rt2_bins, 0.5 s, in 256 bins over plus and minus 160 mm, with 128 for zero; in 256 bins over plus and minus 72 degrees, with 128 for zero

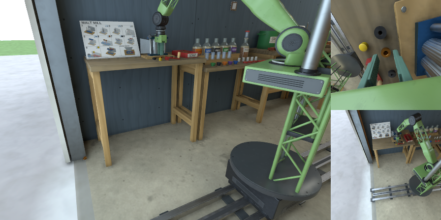R 874 122 835, 0 0 -100, 95 -31 0, 37. Base. Camera -192 1127 1018, 65 -65 -40, -70 -71 1

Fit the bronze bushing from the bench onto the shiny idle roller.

0 128 128 112 128 128 127 165 128 128 128
